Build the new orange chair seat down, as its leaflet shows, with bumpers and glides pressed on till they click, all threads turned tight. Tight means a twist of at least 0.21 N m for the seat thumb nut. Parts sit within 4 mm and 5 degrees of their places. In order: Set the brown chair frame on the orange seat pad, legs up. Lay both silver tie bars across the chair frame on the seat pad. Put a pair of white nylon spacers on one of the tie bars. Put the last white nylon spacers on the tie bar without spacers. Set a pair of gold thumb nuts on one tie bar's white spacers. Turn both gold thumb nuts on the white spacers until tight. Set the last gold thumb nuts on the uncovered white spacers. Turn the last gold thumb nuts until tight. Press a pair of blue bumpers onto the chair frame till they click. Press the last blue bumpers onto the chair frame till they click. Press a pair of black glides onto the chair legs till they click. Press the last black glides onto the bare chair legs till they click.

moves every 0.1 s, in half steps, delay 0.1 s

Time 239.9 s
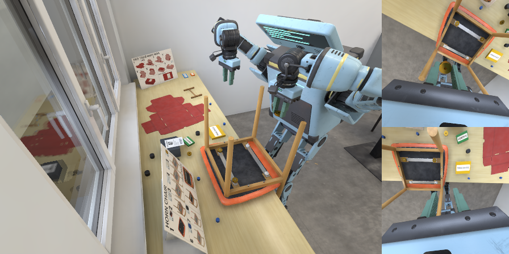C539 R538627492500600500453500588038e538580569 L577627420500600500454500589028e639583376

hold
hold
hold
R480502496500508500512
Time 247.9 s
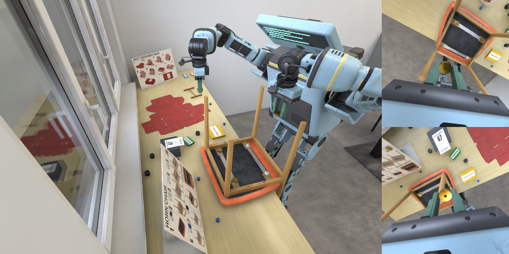C539 R504630484499600500498500600028e533584554 L577627420500600500454500589028e639583375

R598492523500462497500e513488548
R598488523501460499500e514488543
R594490521500462500500e513490536
R585494521500466497500e510496529
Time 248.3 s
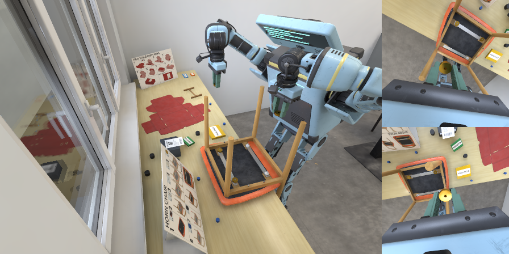C539 R525628489499600500469500595028e536581565 L577627420500600500454500589028e639583376

R566494517500474497500e507496520
R543498510501484499500
R522498504500492500500
hold
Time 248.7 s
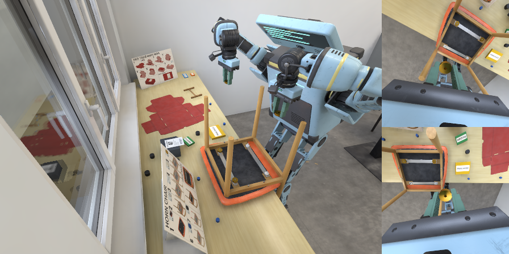C539 R537627492499600500454500589028e538580569 L577627420500600500454500589028e639583376

hold
hold
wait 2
B500504496
B501510488
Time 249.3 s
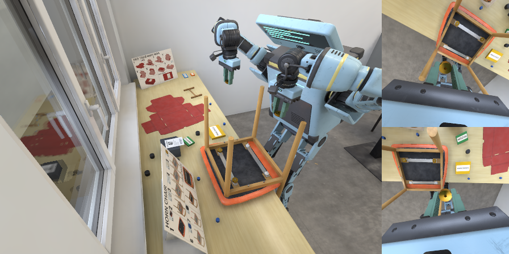C539 R538626492499600500453500588028e538580570 L577627420500600500454500589028e639583376

B502517480
B503523473
B503528468
B504532464
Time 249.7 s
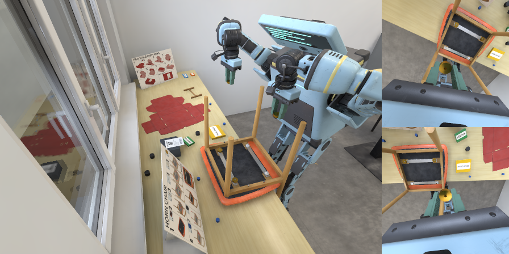C539 R540626492499600500459500591028e544580569 L575627417500600500460500592028e634583370

B504533462
B504533462
B504530464
B504527468
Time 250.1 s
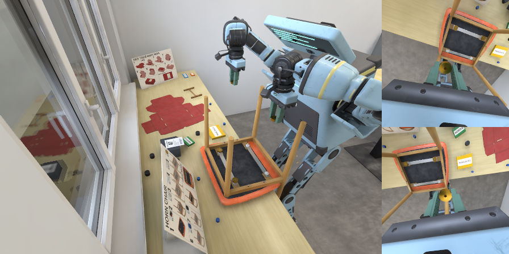C539 R545626490499600500470500595028e557580566 L570627412500600500470500596028e624583358

B503522474
B501516481
B501509489
hold
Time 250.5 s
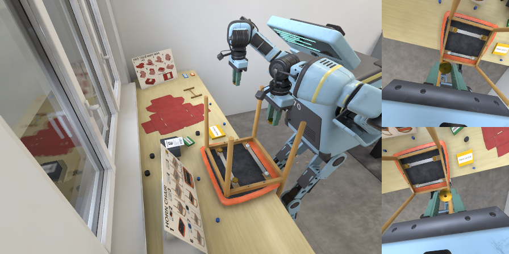C539 R547626488499600500477500597028e566580564 L567627408500600500477500597028e616583351

hold
hold
hold
hold
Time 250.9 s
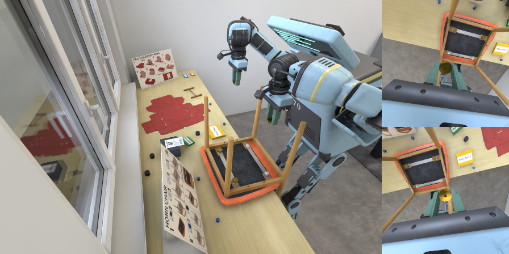C539 R547627489499600500477500597028e567580564 L567627409500600500478500597028e615583350

hold
hold
hold
R500524500500494500500 L500524500500506500500
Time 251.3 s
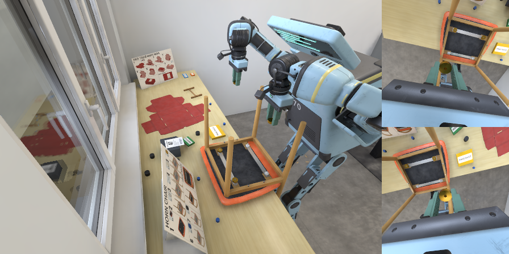C539 R547626489499600500477500597028e567580564 L567627409500600500478500597028e616583350

R500552500500486500500 L500552500500514500500
R499582499500480500500 L500580500500520500500
R499598499500474500500e478538506 L500594500500524500500e484538485
R500608500500472500500e477540504 L501606501500528500500e482542486
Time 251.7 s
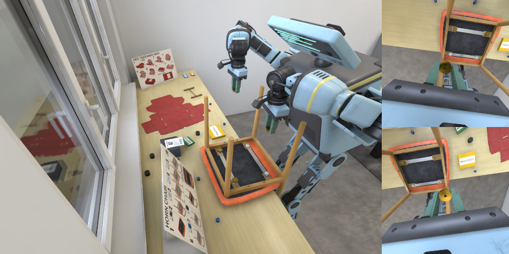C539 R547640489499600500466500594028e564584565 L567640409500600500489500599028e614588348

R503608500500470500500e474544501 L503606500500530500500e481546490
R506606498500466500500e473546497 L505606503500534500500e479548492
R509604495500464500500e472546493 L507602507500536500500e476546494
R513594494500464500500e475542490 L509592510501536501500e479542500
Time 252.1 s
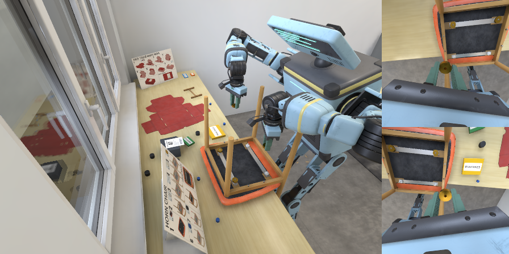C539 R548663488499600500444500583028e558594564 L568663409500600499513501599028e609598345

R516584494500462500500e478540487 L511582512500536500500e479540500
R519566491499462501500e482530486 L513566515500538500500e481532503
R523562490500462500500e481528482 L517560517501538499500e480530510
R526548487500462500500e484522479 L517548519500538500500
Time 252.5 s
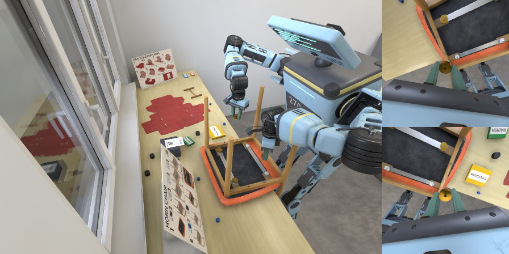C539 R552681487500600500423500563028e554602561 L570681412501600499540500591028e604606346

R526538487500462500500e487518479 L517538519500536500500
R528536486500462500500e487518477 L520534522500536500500
R528534486500464500500e487516477 L520532522501538501500
R529534488500464500500e487518474 L520534522500538500500
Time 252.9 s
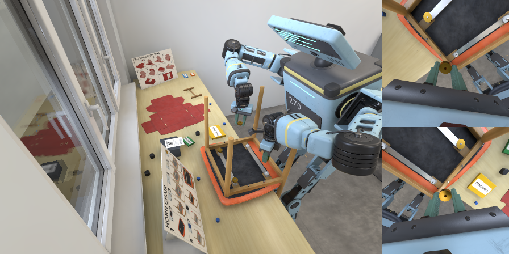C539 R557690484499600500408499538028e550607556 L574689417500600499564501576028e600610348

R528532486500462500500e487520474 L520532522500536500500
R528530486500462500500e489516472 L519528521500536500500
R531534486500462500500e489516470 L520530522500538500500
R529534485500462500500 L520532522500538500500
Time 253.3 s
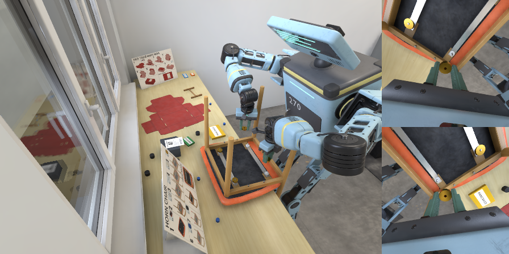C539 R564697481499600500401499511028e548611551 L578696422500600499583501555028e596614351

R528536486500464500500 L519536521500536500500
R523550490500468500500 L516550518500530500500
R519562491500474500500 L513560515500524500500
R510558494500484500500 L508556509500514500500
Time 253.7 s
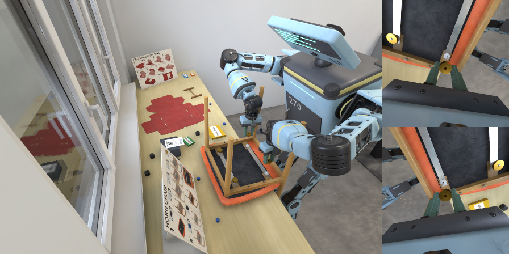C539 R570707478499600500401499485028e545616544 L582706426500600499594501533028e591619356

R503542497 L503542503500506500500
R500522500 L503524500
hold
hold
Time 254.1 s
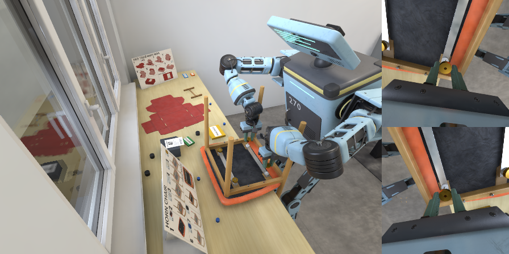C539 R570715478499600500402499480028e544623540 L583714427500600499596500528028e589626358

hold
R503512503e500504497 L502512493
R504526507e499512496 L502524487
R505526506 L502524490
R503520503 L503520495
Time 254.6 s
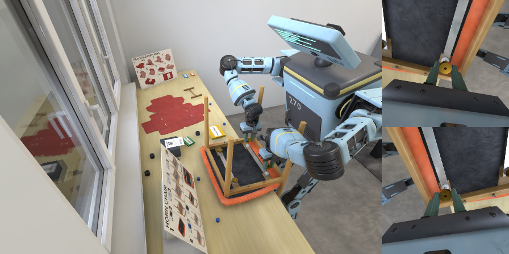C539 R571718478499600500402499480028e544624540 L583716426500600499596500528028e590628357

R500514500 L500516497e500504503
R500514500 L500516500
R500512500 L499512501
R500512500 L500510500
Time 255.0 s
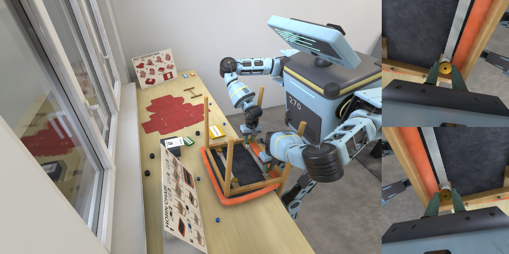C539 R571721479499600500402499480028e544627539 L583720425500600499596501528028e589629358

L500504500
hold
hold
R500500500500486500500
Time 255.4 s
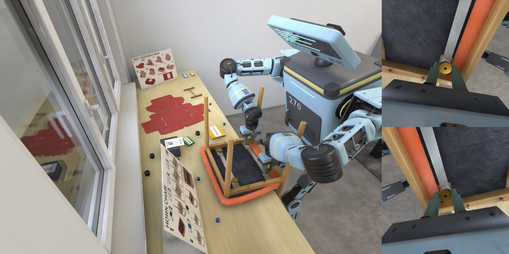C539 R571723479499600500402499480028e544628539 L583722425500600499596500528028e589631358

R500500500500468500500
R500498500501446499500
R500498500501426499500
R500500500500412500500e499496499 L500500500
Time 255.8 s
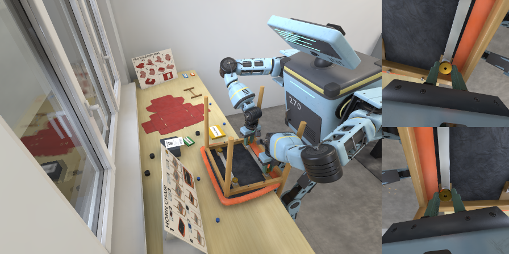C539 R571723479500600500413500451028e544626538 L583722425500600499596500528028e589631358

R500500500500404500500
R500500500500400500500e500502503
R500498500500400500500
R500500500501400499500e500508506
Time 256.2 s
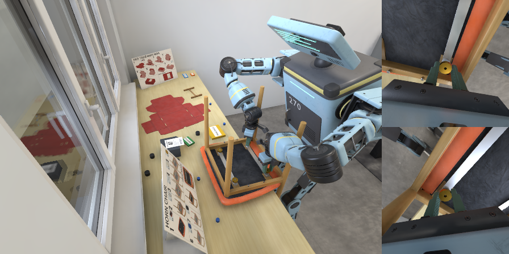C539 R571723479499600500467500406028e544625537 L583722425500600499596501528028e589631358

R500500500501398499500
R500500500500400500500e500502503
R499498499500400500500e501500501
R500500500500400500500
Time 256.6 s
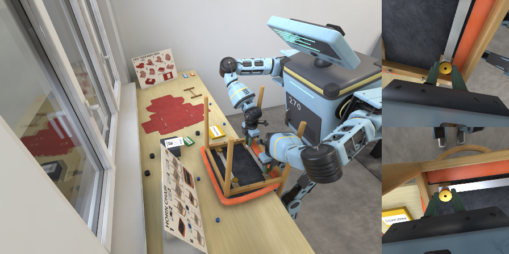C539 R571723479499600500541500409028e544625537 L583722425500600499596500528028e589631358

R500500500499400499500e501500499
R501500499501400499500
R500500500500400500500e500506503
R499498499500400500500
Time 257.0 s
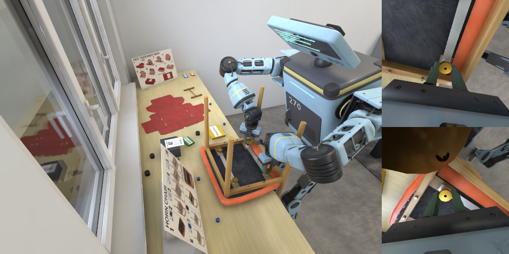C539 R571723479499600500592501462028e544624536 L583722425500600499596500528028e589631358

R501500499499406499500
R500498500500424500500
R500500500500446500500
R500500497501472499500
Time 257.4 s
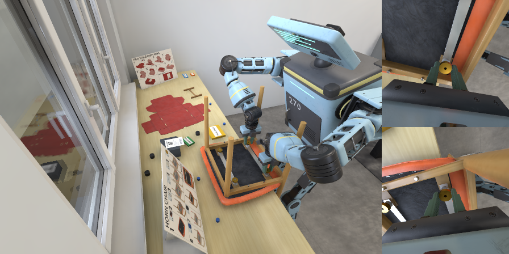C539 R571723479499600500597501524028e544622535 L583722425500600499596500528028e589631358

R501500499
hold
hold
R501504499 L500504500
R501510499 L500510500
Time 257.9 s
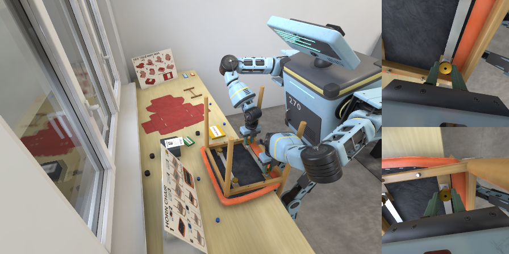C539 R571723479500600501595500531028e544621534 L583722425500600499596500528028e589631358

R501512499 L500512500
R500510500499502501500 L500510500500502500500
R501506499499514501500 L500504500501514501500
R501504499499532499500 L500502500501530501500
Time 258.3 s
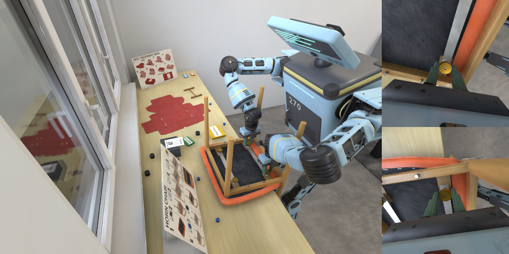C539 R571725479499600500595500531028e544622533 L583724425500600498596500528028e589632358

R501504499499556499500 L500502500500554500500
R501504499500578500500 L500502500500576500500e488476516
R501504499499594501500 L500502500501590499500
R501504499499600501500 L500502500501596499500e498494504
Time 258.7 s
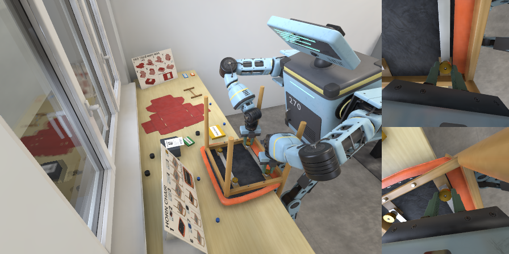C539 R571725479500600501600500493028e544626536 L583724425500600499600500490028e588629360

R501504499499604501500 L500502500500600500500e501504499
R501504499500604500500 L500502500499602499500e501508499
R501504499500604500500 L500502500499602499500
R501504499499604501500 L500502500500600497500e499502501
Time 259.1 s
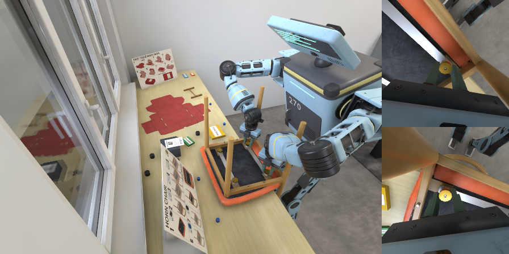C539 R571725479500600500568500427028e544633541 L583724425499600499567500426028e588628360

R501504499499606501500 L500502500500600497500
R501504499500606500500 L500502500500600500500e501506499
R501504499500604500500 L500502500500600500500
R501504499500604500500 L500502500500600500500e500502500
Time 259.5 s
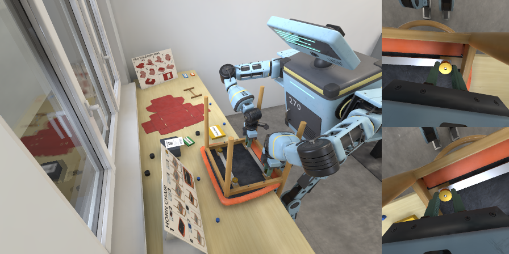C539 R571725479500600500497500400028e546640545 L583724425500600499498499400028e587628360

R500504500500604500500 L500502500500600500500e501504499
R500504500499604501500 L500502500499600499500
R500504500499602501500 L500502500499598499500
R500504500499598501500 L500502500500592497500
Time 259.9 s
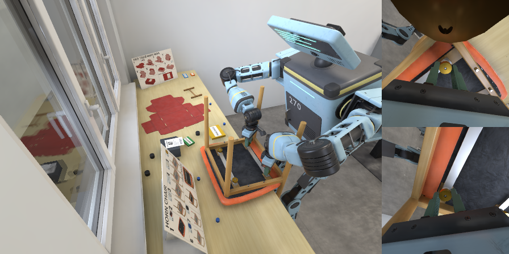C539 R571725479500600500429500430028e548646549 L583724425499600499430499429028e587627361

R500504500500580500500 L500502500501576499500
R500504500500558500500 L500502500501554499500
R501504501499532501500 L500502500500528500500
hold
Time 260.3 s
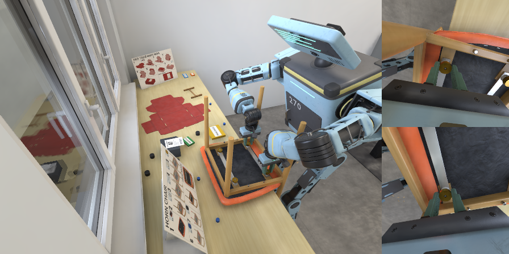C539 R571725479500600500402500481028e550652551 L583724425499600499402499478028e585622365

hold
R500504500500486500510e495492494 L500502500500484500510
R500504500500466500500 L500502500500464500500
R500502500500442500500 L500500500500440500500
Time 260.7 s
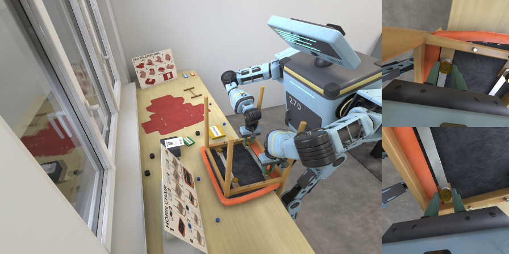C539 R571725479500600500402500481032e550652551 L583724425499600499403499478035e585622365

R500500500500420500500 L499498499500418500500
R500500500500404500500 L500500500500402500500
R500500500501394499500e488466484 L500500500500394500500
R500500500501390499500 L500500500500392503500
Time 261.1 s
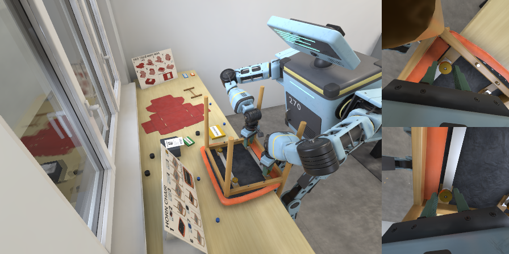C539 R571725479500600500427499431038e548648549 L583724425500600499431499428038e587628361

R500500500500390500500 L500502500500390503500
R501500501500392500500e490466482 L500502500500390500500e512530487
R500500500500392500500 L500500500500390500500
R499500499501390499500 L500500500499390501500
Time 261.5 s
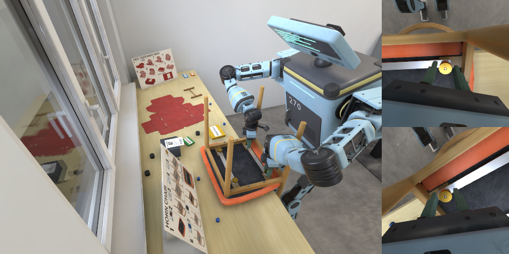C539 R571725479499600500502500400038e546640545 L583724425500600499506499400038e590635357

R500500500501390499500 L500502500499392501500
R500500500500392500500 L500500500501392501500e515528490
R500500500500392500500 L500500500501390501500
R500498500501392499500e496462474 L500500500499392501500
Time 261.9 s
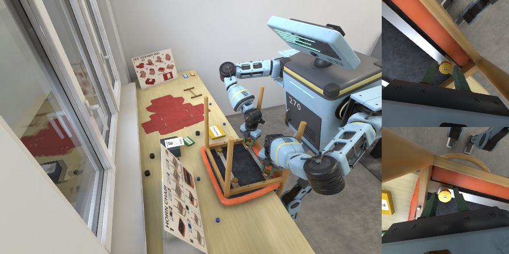C539 R571725479499600500575501433038e544633541 L583724425500600499577500437038e593641354

R500500500501396499500 L501502499500398500500
R499500499500418500500 L500500500500418500500
R500500500499442499500 L500502500500442500500
R500500500499470499500 L500500500499470501500
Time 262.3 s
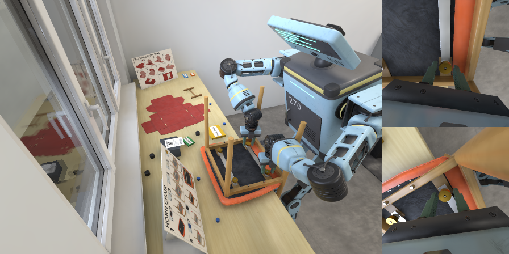C539 R571725479499600500600501501038e544627536 L583724425500600499600500505038e597647353

L500500500500490500500
R500500500
R500500500500500500500
hold
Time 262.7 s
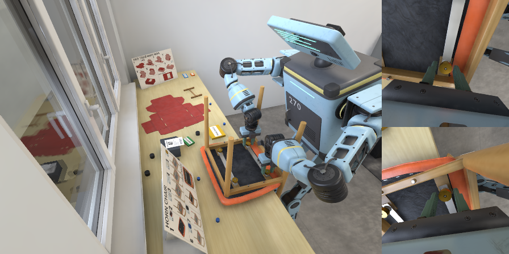C539 R571725479500600500599500514038e544626536 L583724425500600499598500519038e597649352

R500500500500502500483 L500500500500502500483
R500500500500516500500 L500500500500516500500
R500500500500534500500 L500500500500534500500e491486505
R500500500500558500500 L500500500500558500500
R501500501500582500500 L500500500500582500500
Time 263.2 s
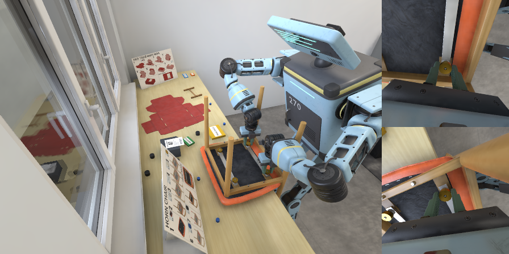C539 R571725479500600500600500502028e544627537 L583724425500600499600500506029e597647353

R501500501500598500491 L500500500500598500500
R501500501500604500500e505526517 L500500500500606500490e482466510
R501500501500608500500 L500500500500608500500
R503500500500610500500 L500500500499608499500
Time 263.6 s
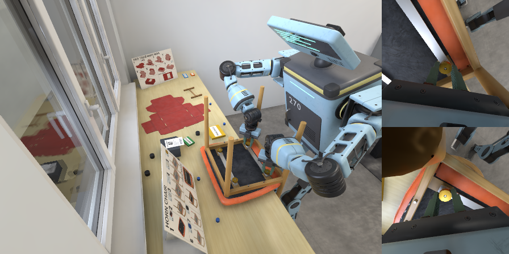C539 R571725479500600500578500438028e544632541 L583724425500600499580500441028e594642354

R503500500500610500500 L500500500499610499500
R503500500500610500500 L500500500500610497500
R503500500500610500500 L500500500499610499500e483464517
R503500500500608500500 L500500500500610500500
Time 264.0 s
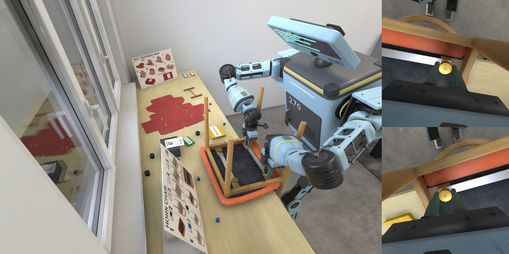C539 R571725479500600500507500400028e546640546 L583724425500600499511499401028e591635357

R503500500500608500500e508528512 L500500500500610500500
R503500500500610500500 L500500500499608499500
R501500499500608500500 L500500500500608497500
R501500499499602501500 L500500500500604500500
